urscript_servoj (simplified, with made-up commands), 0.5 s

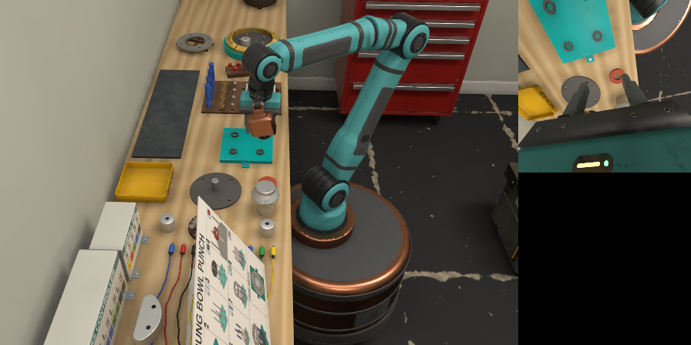R joints -50 -30 118 -1 92 -52, 247 220 162, 1 0 -100, -98 -21 -1, 60. Camera -96 1352 1061, 22 -71 -67, -95 -30 1
servoj([-0.8775, -0.5231, 2.0531, -0.0115, 1.6090, -0.9060])
rq_move(116)

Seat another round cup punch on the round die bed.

servoj([-1.2203, -0.3531, 1.9551, 0.0001, 1.5405, -0.6040])
